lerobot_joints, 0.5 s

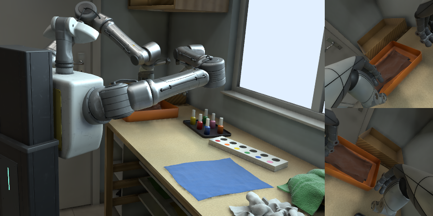R joints 95 49 -73 88 99 -62 6, 727 -65 155, -4 -6 -100, 58 81 -7, 26, tips 15 30 134, 25 72 135, 6 72 135, -11 72 131. L joints 132 38 -109 115 105 -82 144, 573 39 156, -4 -6 -100, -59 -81 7, 26, tips 15 -30 134, 25 -72 136, 6 -72 135, -11 -72 132. Torso joints 529. Base. Camera -711 -1038 517, 77 59 -25, 62 -79 5
{"right_j1.pos": 95.1, "right_j2.pos": 48.7, "right_j3.pos": -72.8, "right_j4.pos": 88.2, "right_j5.pos": 99.1, "right_j6.pos": -62.3, "right_j7.pos": 6.4, "right_grip.pos": 25, "right_thumb_x.pos": 15.1, "right_thumb_y.pos": 29.7, "right_thumb_z.pos": 134.2, "right_index_x.pos": 24.8, "right_index_y.pos": 71.9, "right_index_z.pos": 135.0, "right_middle_x.pos": 6.3, "right_middle_y.pos": 72.0, "right_middle_z.pos": 135.2, "right_ring_x.pos": -11.3, "right_ring_y.pos": 72.0, "right_ring_z.pos": 131.2, "left_j1.pos": 132.0, "left_j2.pos": 37.6, "left_j3.pos": -108.6, "left_j4.pos": 114.6, "left_j5.pos": 105.4, "left_j6.pos": -82.2, "left_j7.pos": 143.7, "left_grip.pos": 25, "left_thumb_x.pos": 15.1, "left_thumb_y.pos": -29.6, "left_thumb_z.pos": 134.4, "left_index_x.pos": 25.2, "left_index_y.pos": -71.9, "left_index_z.pos": 135.7, "left_middle_x.pos": 6.4, "left_middle_y.pos": -71.7, "left_middle_z.pos": 135.3, "left_ring_x.pos": -11.3, "left_ring_y.pos": -72.0, "left_ring_z.pos": 131.7, "t1.pos": 529.1, "forward.pos": 0.0, "left.pos": 0.0, "turn_left.pos": 0.0}

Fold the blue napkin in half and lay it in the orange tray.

{"right_j1.pos": 95.2, "right_j2.pos": 48.8, "right_j3.pos": -72.8, "right_j4.pos": 88.3, "right_j5.pos": 99.0, "right_j6.pos": -62.3, "right_j7.pos": 6.5, "right_grip.pos": 26, "right_thumb_x.pos": 15.0, "right_thumb_y.pos": 29.7, "right_thumb_z.pos": 134.1, "right_index_x.pos": 24.5, "right_index_y.pos": 72.4, "right_index_z.pos": 134.7, "right_middle_x.pos": 6.4, "right_middle_y.pos": 72.8, "right_middle_z.pos": 134.9, "right_ring_x.pos": -11.3, "right_ring_y.pos": 72.1, "right_ring_z.pos": 131.2, "left_j1.pos": 132.0, "left_j2.pos": 37.6, "left_j3.pos": -108.6, "left_j4.pos": 114.7, "left_j5.pos": 105.4, "left_j6.pos": -82.2, "left_j7.pos": 143.8, "left_grip.pos": 25, "left_thumb_x.pos": 14.9, "left_thumb_y.pos": -29.7, "left_thumb_z.pos": 134.4, "left_index_x.pos": 24.6, "left_index_y.pos": -71.2, "left_index_z.pos": 135.4, "left_middle_x.pos": 6.3, "left_middle_y.pos": -71.6, "left_middle_z.pos": 135.3, "left_ring_x.pos": -11.2, "left_ring_y.pos": -71.2, "left_ring_z.pos": 131.7, "t1.pos": 529.1, "forward.pos": -89.8, "left.pos": -114.5, "turn_left.pos": -11.5}
